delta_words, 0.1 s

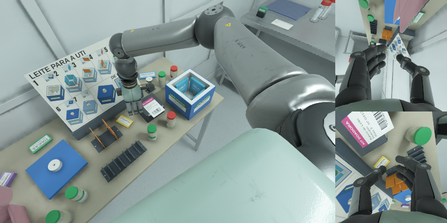R -151 620 449, -3 100 -6, 29 -5 -96, 21, tips 0 -21 145, 23 19 146, 0 18 146, -23 19 147. L -594 376 14, 39 70 59, -84 0 55, 24, tips 0 21 145, 23 -20 146, 0 -20 146, -23 -20 146. Base. Camera 786, 0 82 57, 100 0 0

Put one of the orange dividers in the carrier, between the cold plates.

R left 32 down 4 near 16 tipnear 1 cw 17 tipright 1 open 1t500500500i500500500m500500500r500500500 L right 0 open 1t500500500i500500500m500500500r500500500 B500500500
